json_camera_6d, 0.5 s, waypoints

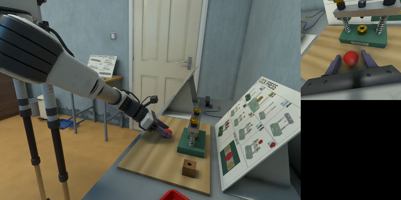R 68 129 661, 79 56 24, 8 30 -95, 63. Base. Camera 352, 4 -95 -29
{"arm": {"position": [0.068, 0.129, 0.661], "rotation": [0.604, -0.774, -0.190, 0.083, 0.298, -0.951], "gripper": 0.063}, "base": [0.000, 0.000, 0.000]}

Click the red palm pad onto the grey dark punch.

{"arm": {"position": [0.068, 0.129, 0.661], "rotation": [0.606, -0.773, -0.190, 0.081, 0.298, -0.951], "gripper": 0.034}, "base": [0.000, 0.000, 0.000]}
